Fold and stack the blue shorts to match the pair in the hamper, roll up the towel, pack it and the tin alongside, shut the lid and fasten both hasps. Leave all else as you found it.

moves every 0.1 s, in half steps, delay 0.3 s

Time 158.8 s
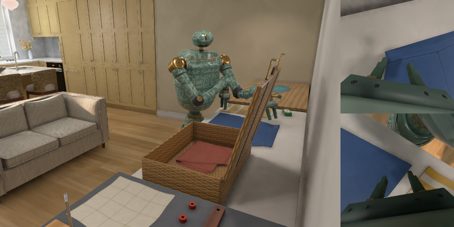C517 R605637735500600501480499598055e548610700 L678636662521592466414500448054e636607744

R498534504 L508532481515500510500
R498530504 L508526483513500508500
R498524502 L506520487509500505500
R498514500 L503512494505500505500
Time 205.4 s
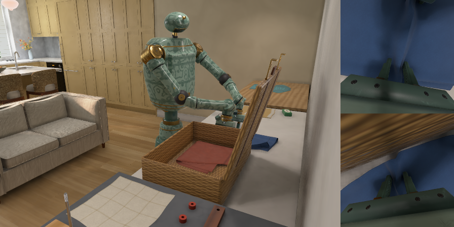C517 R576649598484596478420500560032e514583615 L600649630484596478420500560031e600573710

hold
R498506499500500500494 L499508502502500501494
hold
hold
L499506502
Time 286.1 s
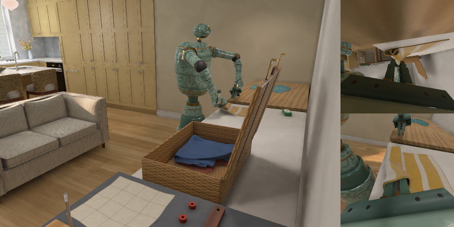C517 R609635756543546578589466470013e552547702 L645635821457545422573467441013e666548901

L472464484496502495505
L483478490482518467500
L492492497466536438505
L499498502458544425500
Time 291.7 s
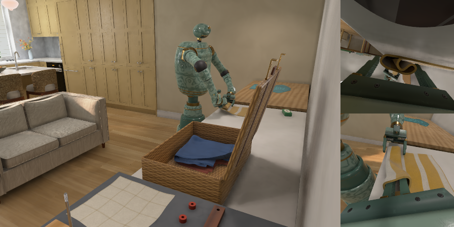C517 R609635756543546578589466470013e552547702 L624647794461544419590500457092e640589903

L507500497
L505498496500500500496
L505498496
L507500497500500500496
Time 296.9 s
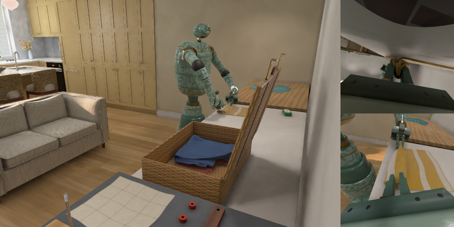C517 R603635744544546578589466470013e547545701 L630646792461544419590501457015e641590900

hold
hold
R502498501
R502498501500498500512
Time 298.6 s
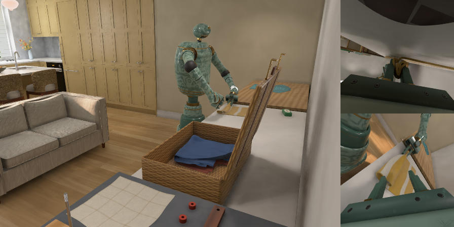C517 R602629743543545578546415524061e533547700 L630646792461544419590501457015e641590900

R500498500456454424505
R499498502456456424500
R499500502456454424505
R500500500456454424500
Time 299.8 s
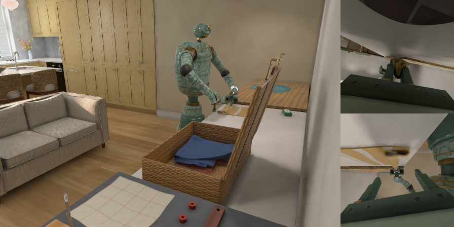C517 R602629743543546578410528533093e525555702 L630646792461544419590501457015e641590900

R500498500456454424503
R499498502456454424500
R500500500456454424500
R500500500456456424500
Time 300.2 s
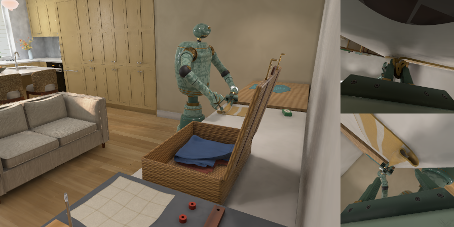C517 R602629743543546578438577489093e524556703 L630646792461544419590501457015e641590900

R500500500457454422500
R500500500456454421500
R500500500456454424500
R499498502456454424500
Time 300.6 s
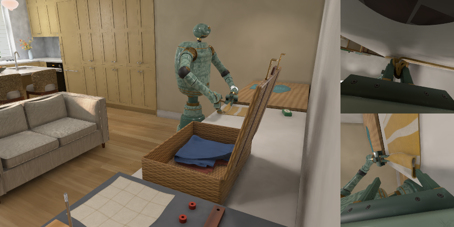C517 R602629743543546578497587451096e522558704 L630646792461544419590501457015e641590900

R499498502456454424500e496502502
R500500500456454424500
R501500498458456428500
R500500500474472454500
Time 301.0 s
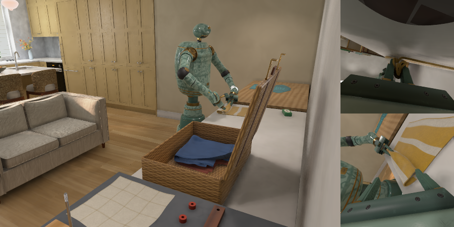C517 R602629743543546578558552437096e520560705 L630646792461544419590501457015e641590900

hold
hold
R499500502
R500502503
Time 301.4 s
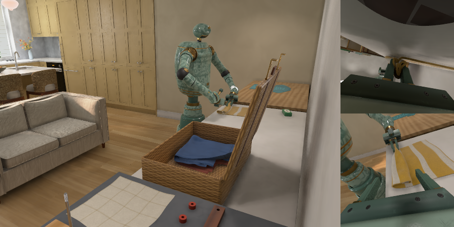C517 R602629743543546578587501451096e520561705 L630646792461544419590501457015e641590900

R503512510502498501500
R508524516503494500500
R512536524503490500500
R513544527503490500500
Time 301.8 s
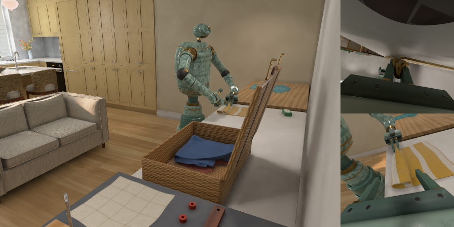C517 R602630744543546578588500452096e520561705 L630646792461544419590501457015e641590900

R516548526
R514548525
R512542521
R510534517
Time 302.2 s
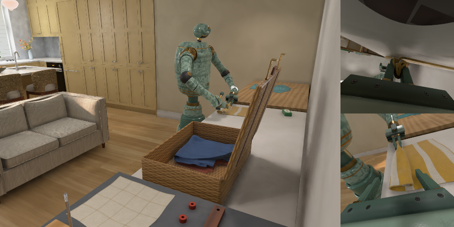C517 R604638748538544582591501458096e526568707 L630646792461544419590501457015e641590900

R506520509
R502506504
hold
hold
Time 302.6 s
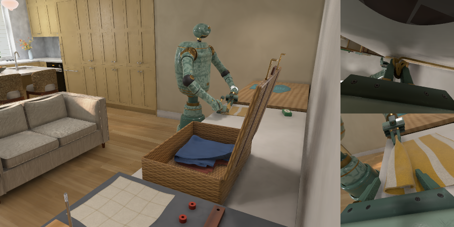C517 R607646753538543582591501458096e531574711 L630646792461544419590501457015e641590900

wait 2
R501500498500500500496
R504500498
R504500498500500500496
R503498500
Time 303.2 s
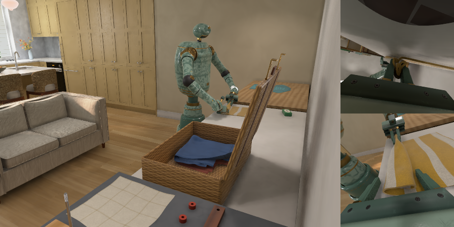C517 R607646753538544582591501458096e531575711 L630646792461544419590501457015e641590900

R503498500500500500496
R506500499
R506500499500500500496
R504500498
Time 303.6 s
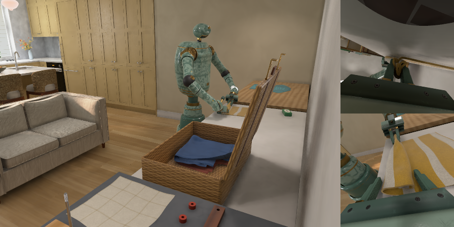C517 R608646752538544582591501458088e532575712 L630646792461544419590501457015e641590900

R504500498500500500496
R504500498
R504498498500500500496
R504498498
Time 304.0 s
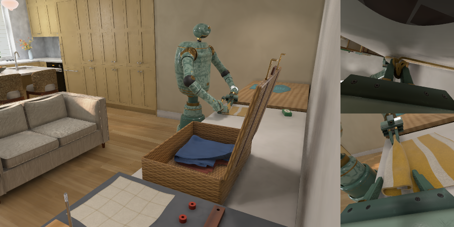C517 R609646752538544582591501458080e532575712 L630646792461544419590501457015e641590900

R504500498500500500496
R504500498
R504500498500500500496
R504498498
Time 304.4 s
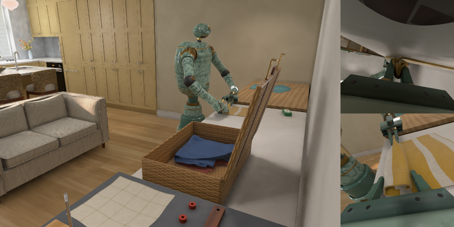C517 R610646752538544582591501458072e533576712 L630646792461544419590501457015e641590900

R504498498500500500496
R504500498
R504500498500500500496
R506500499
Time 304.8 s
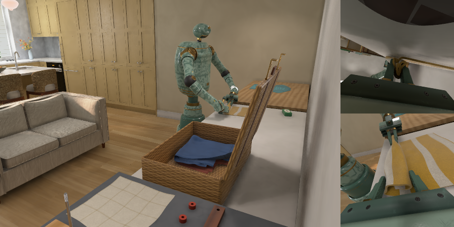C517 R610646751538544582591501458064e534576712 L630646792461544419590501457015e641590900

R506500499498500499496
hold
R501498498500500500496
hold
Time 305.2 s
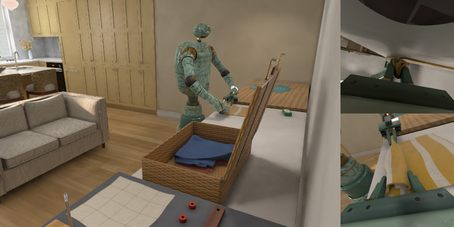C517 R611646751538544582591501458056e535576712 L630646792461544419590501457015e641590900

R500500500500500500496
hold
R500500500500500500496
hold
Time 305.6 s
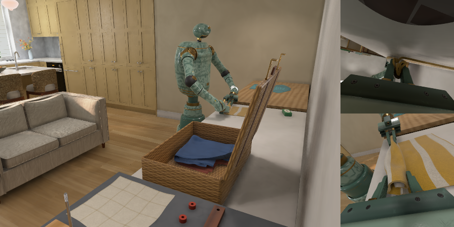C517 R612646750538544582591501458048e535576712 L630646792461544419590501457015e641590900

R500500500500500500496
hold
R499500502500500500496
hold
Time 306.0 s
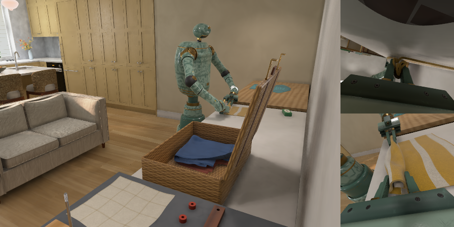C517 R612646750538544582591501458040e535576712 L630646792461544419590501457015e641590900

R500500500500500500496
hold
R500498500500500500496
hold
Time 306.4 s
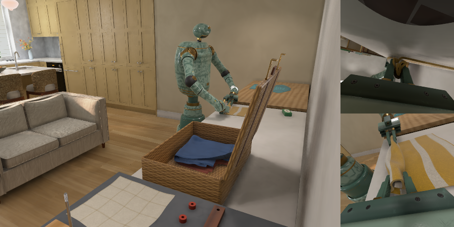C517 R612646751538544582591501458032e535576712 L630646792461544419590501457015e641590900

R500500500500500500496
hold
R500500500500500500496
hold
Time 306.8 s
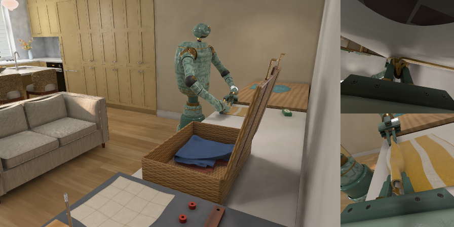C517 R612646751538544582591501458025e535576712 L630646792461544419590501457015e641590900

R498500499500500500496
hold
R500500500498500499496
hold
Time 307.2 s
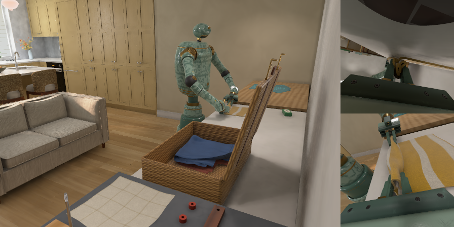C517 R612646751538544582591501458019e536576712 L630646792461544419590501457015e641590900

R500500500500500500496
hold
R500500500500500500506
hold
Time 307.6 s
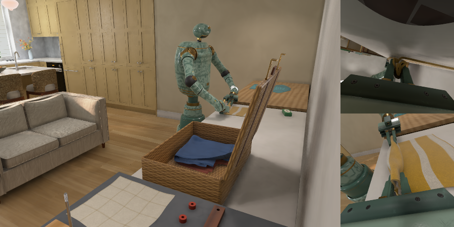C517 R612646751538544582591500458016e535576712 L630646792461544419590501457015e641590900

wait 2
R507486497504502498500 L508488499494500501500
R514472495508502496500 L519474494490502503500
R521462495512502494506 L526462492486502505506
R525456493514504491500 L528454488485502507500
R527450493517504490506e510496497 L530450489483502507500
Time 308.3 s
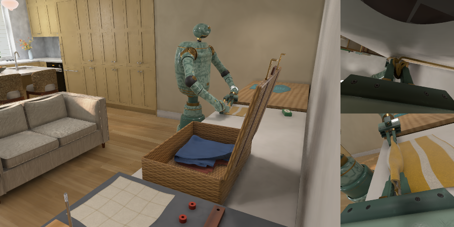C517 R613645750538542582591500458015e536576712 L631646791461542418590500457015e641590900

R527450493519504491500e514496498 L533448489481502509500
R530450492520504490500 L533450489480504510500
R530450492518504488500 L534448487480504510500
R529450494518502488500 L531450488480502510500
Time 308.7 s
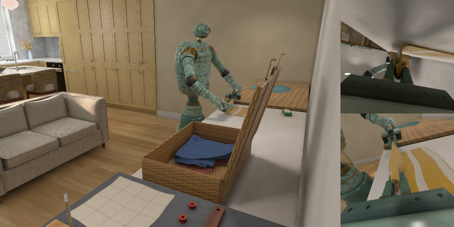C517 R617637749542532585590500456015e537575712 L637637789458532415590499456015e641590900

R526452494520502490500 L531452491480502510500
R524458495519502491500 L529458491482502512500
R524462495516504492500 L526462492483502510500
R520468497513502492500 L522468494487502508506
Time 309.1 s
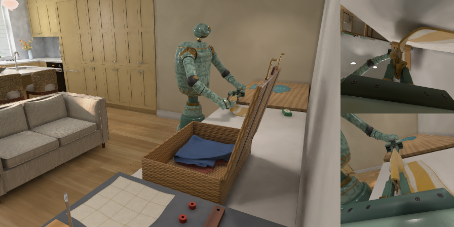C517 R624626747546517587589500454015e540576712 L644626787455517413589499454015e642590897

R515474496510502493506 L518472496488502506500
R508484496508502496500 L511482498
hold
hold
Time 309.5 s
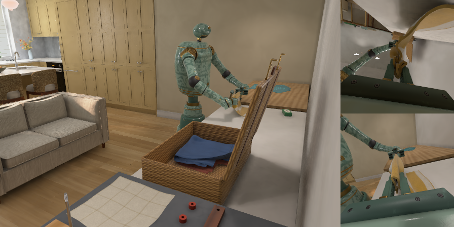C517 R629618746548504588588500452015e543577713 L649618785453504412588500452014e642590893

R499500502
L499500502
hold
hold
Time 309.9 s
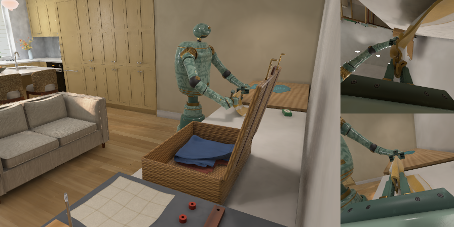C517 R630616746548500588588500452014e544577714 L651616785452500412588500452014e643590892

R498498499510500517500 L499500502510500517500
R498498499520500534500 L500500500519500536500
R498500499526500543500 L500498500524500545500
R500500500526500546500 L499498502526500546506
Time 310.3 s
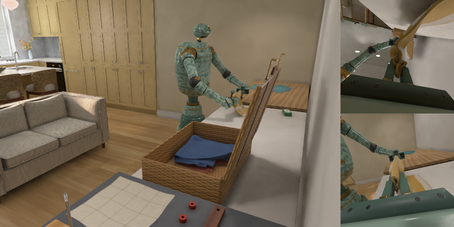C517 R630616746548500588588501452014e544577714 L651616785452500412588501452014e643590892

R500498500526500549506 L499500502528500547500e513488502
R500498500526502549500 L502500501526500549506
R497500500528502550506 L502500501527500552500
R497498500531502552500 L500498500530500554506
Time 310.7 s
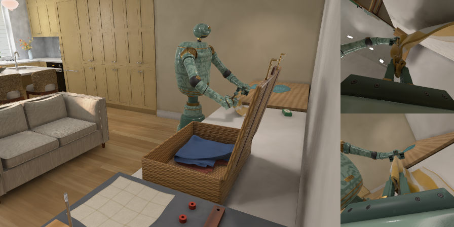C517 R630616746548500588581537456014e544577714 L651616785452500412582537456014e644589892

R500498500533500553506e509488494 L499498502530500554500
R500500500532500555500 L499498502532500555506
R500500500531500557500 L499500502532500558500
R498500499532502558506 L500498500532500558500
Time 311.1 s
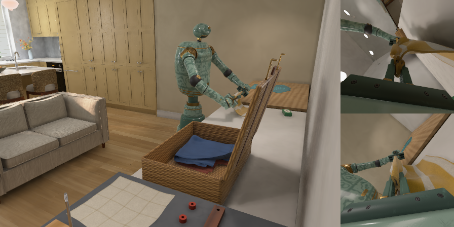C517 R630616746548500588560573467013e544575713 L651616785452500412560573467012e646587892

R498498499534502559500 L500500500534500559506
R497498500535500560506 L502500501534500559500
R500498500535500560500 L500498503534500559500
R500500500534500562500 L499498502534500562500
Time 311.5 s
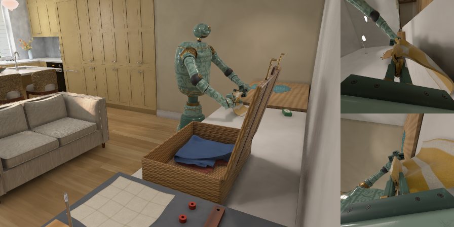C517 R630616746548501588523596487012e546573711 L651616785452500412523596487012e648586892

R500500500536502563500e509486494 L500498500536500563500
R498500499536502563500 L500500500536500563500
R498498499538500564506 L499500502538500564500
R499498502536500566500 L499500502536500566500e516482499
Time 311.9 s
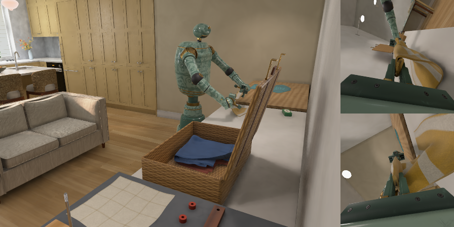C517 R630616746548500588479597511011e547571711 L651616785452500412479597511012e650583892

R499500502536500566500 L499498502538500567500
R498500499536500566500 L502498501536500566500
R498498499538500567500 L500498500536500566500
R500498500538502567500 L499500502536500566500
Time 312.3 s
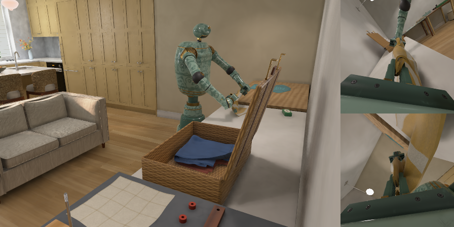C517 R630616746548501588438571534011e549569710 L651616785452500412438571534012e652580891

R500498500538502567500e512486497 L499498502538500567500
R498500499538500567500 L500500500538500567500
R500498500538500567500 L500498500538500567500
R499500502538500567500 L500500500538500567500
